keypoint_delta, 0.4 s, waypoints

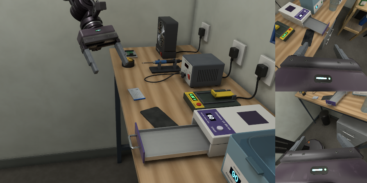R -274 248 165, 30 62 73, 81 23 -53, 110. L -76 275 656, 44 66 -60, -82 2 -58, 90. Camera 441, 1 49 87, 100 -2 0

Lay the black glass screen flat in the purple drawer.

R500500500500500500500500500 L646576493460524522473529500
